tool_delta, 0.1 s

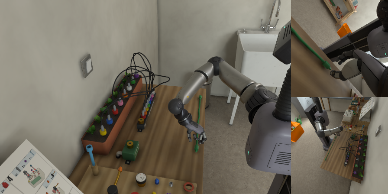R 195 743 736, -3 100 -8, 96 1 -28, 29, tips 13 19 104, 20 60 105, 5 60 105, -8 34 55. Base. Camera 808, -3 56 83, 100 5 0

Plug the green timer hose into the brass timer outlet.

R509504514499498498501t500500500i500500500m500500500r500500499 B500500500
